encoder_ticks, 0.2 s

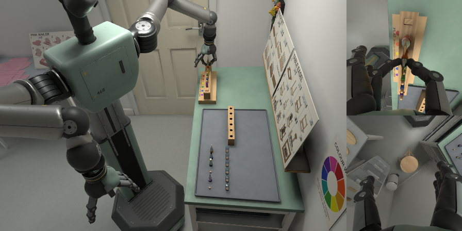R joints 138 43 -131 112 -73 29 61, 488 -275 423, 0 0 -100, 0 100 0, 126, tips 0 -75 145, 23 74 147, 0 74 147, -23 74 147. L joints 78 127 -115 86 -60 9 -93, -1 720 162, -7 -3 -100, 79 61 -7, 8, tips 0 13 144, 23 -81 144, 0 -12 146, -23 -78 145. Torso joints 930. Base. Camera 932 -333 1114, -57 43 -70, 69 71 -12
3619,2543,559,3325,1213,2375,2738,126,0,-75,145,23,74,147,0,74,147,-23,74,147,2933,3493,739,3025,1367,2147,995,8,0,13,144,23,-81,144,0,-12,146,-23,-78,145,930,0,0,2048

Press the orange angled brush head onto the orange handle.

3619,2543,559,3324,1212,2376,2738,126,0,-75,145,23,74,147,0,74,147,-23,74,147,2932,3493,738,3025,1367,2148,995,8,0,14,144,23,-81,144,0,-12,146,-23,-78,146,929,0,0,2048
